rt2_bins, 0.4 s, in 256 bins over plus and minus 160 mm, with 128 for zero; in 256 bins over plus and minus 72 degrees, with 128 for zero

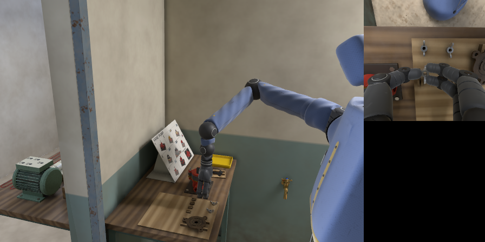R 660 -231 52, 0 5 -100, -3 100 5, 7, tips 0 -17 158, 15 12 159, -15 13 160. Base. Camera 295 1045 882, 35 -89 -30, -93 -37 1

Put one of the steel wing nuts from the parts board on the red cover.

0 142 111 166 128 128 131 255 128 128 128 128 128 128 128 128 128 128 128 128
